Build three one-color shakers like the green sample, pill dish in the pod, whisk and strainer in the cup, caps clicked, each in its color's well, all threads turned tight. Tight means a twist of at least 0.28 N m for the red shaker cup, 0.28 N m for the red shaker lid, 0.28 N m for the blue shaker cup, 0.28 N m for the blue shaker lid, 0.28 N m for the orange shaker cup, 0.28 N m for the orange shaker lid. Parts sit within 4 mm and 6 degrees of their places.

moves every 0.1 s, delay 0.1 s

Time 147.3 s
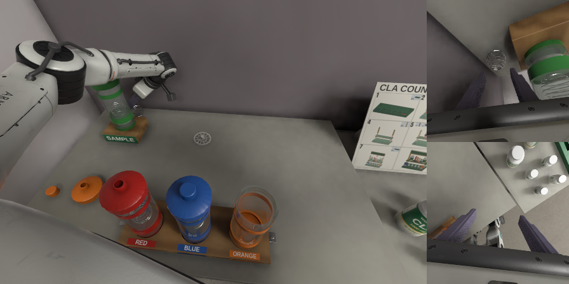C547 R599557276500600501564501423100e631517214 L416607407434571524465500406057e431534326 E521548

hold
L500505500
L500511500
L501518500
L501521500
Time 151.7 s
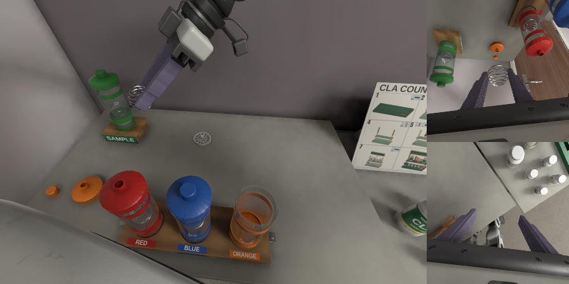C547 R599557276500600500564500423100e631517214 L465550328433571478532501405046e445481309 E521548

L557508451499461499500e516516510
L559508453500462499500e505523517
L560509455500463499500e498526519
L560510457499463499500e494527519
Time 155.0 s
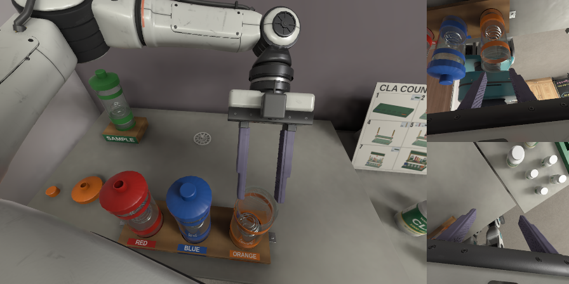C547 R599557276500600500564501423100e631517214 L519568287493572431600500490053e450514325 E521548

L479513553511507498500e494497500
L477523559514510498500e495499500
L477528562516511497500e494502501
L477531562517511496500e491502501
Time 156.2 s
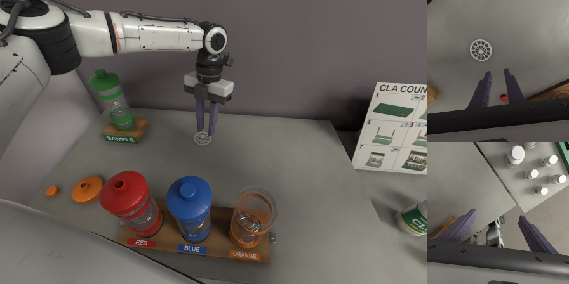C547 R599557276500600501564501423100e631517214 L491604363495600492585500447030e434523326 E521548

L493531525507505496500e495514501
L498523510e498509500
L500512502e499505500
Le499503500
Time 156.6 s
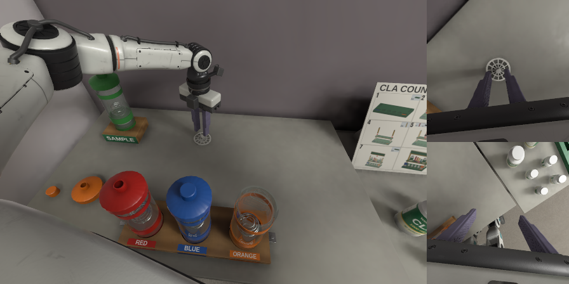C547 R599557276500600501564501423100e631517214 L489615372500600499582500442030e433527327 E521548

hold
hold
L501506500
L502512499
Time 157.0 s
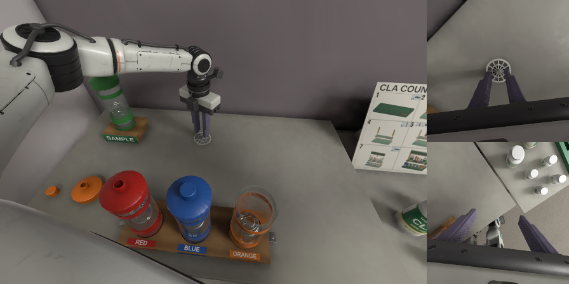C547 R599557276500600500564500423100e631517214 L489616372500600500582500442030e432528327 E521548

L501514499
L500512500500500500470
L500507500
hold
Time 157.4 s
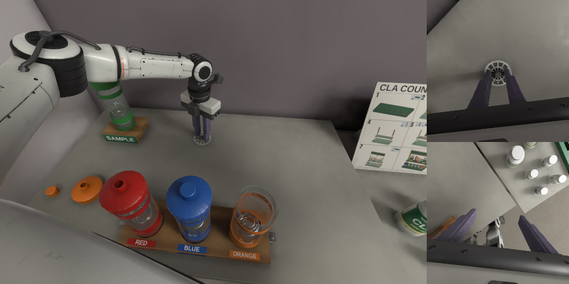C547 R599557276500600501564501423100e631517214 L489621372500600500582500442030e433531327 E521548

hold
L500500500
hold
hold
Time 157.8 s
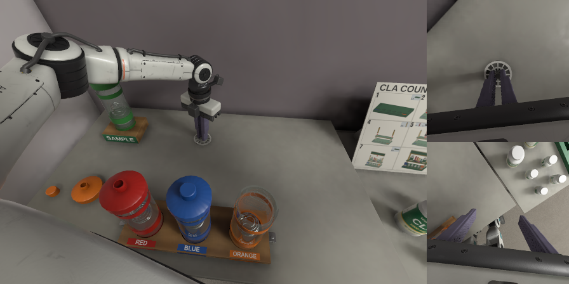C547 R599557276500600500564500423100e631517214 L489621372500600500582500442011e433531327 E521548

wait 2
L500491500
L501480498
L503466491
L507458481e490473496
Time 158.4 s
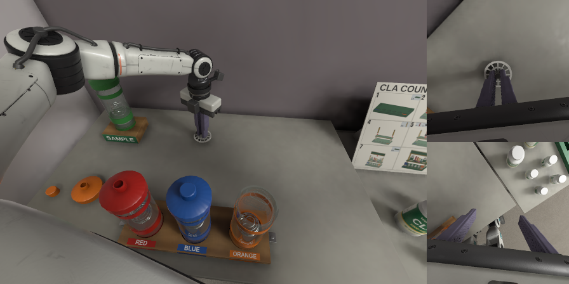C547 R599557276500600500564500423100e631517214 L489616371500600500582500442011e432529327 E521548

L512457467
L516460454
L517464449
L518466447
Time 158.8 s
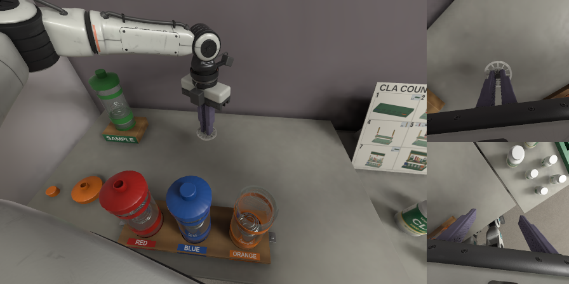C547 R599557276500600500564500423100e631517214 L495597355500600501582501442011e428518325 E521548

L519468445e503478495
L520469444e508477495
L521470444e512478495
L520470444e516479495
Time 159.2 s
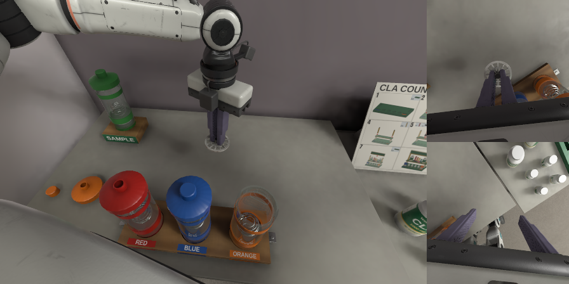C547 R599557276500600500564500423100e631517214 L503583332500600501582501442011e429508322 E521548

L520471443e520478494
L521473442e524477492
L521475442e527478491
L521479443e529478489
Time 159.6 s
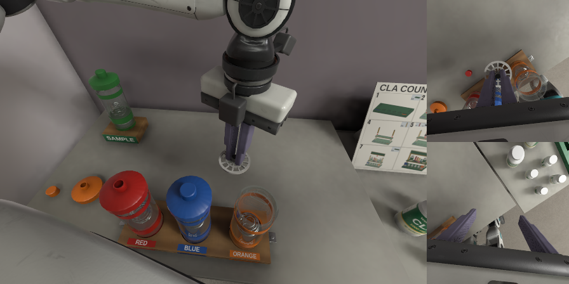C547 R599557276500600500564500423100e631517214 L512571307500600501582501442011e437498320 E521548

L518489450e529484490
L514499460
L509508477
L504514492
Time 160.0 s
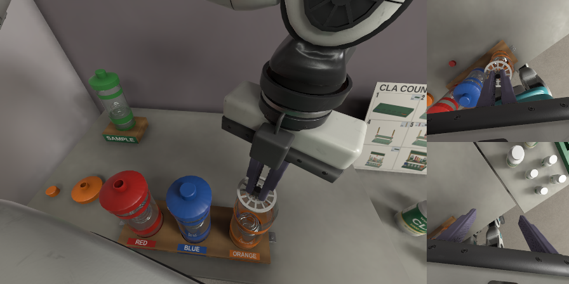C547 R599557276500600500564500423100e631517214 L519567288499600501582501442011e449491315 E521548

L501511499
hold
hold
hold
L501501500
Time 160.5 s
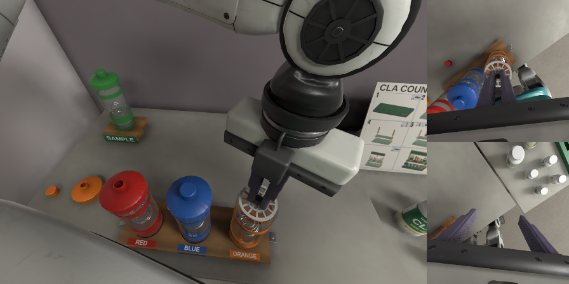C547 R599557276500600501564501423100e631517214 L520571287500600500582500442011e451492316 E521548

L501502500
L501503500
L501505500
L500507500
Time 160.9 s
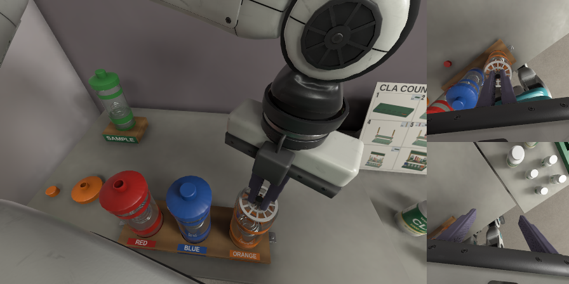C547 R599557276500600501564501423100e631517214 L520572287500600500582500442011e452493316 E521548

L500508500
L500508500
L500508500
L500508500
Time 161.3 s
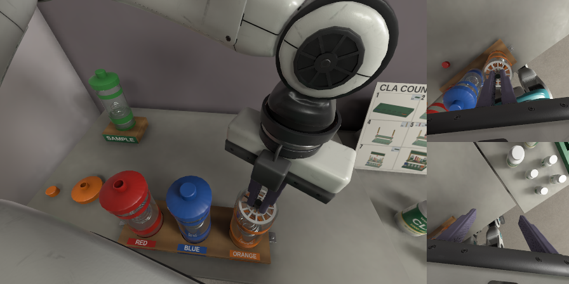C547 R599557276500600500564500423100e631517214 L520576287500600500582500442011e453494317 E521548

L500508500
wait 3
L500500500500500500513
hold
L500499500
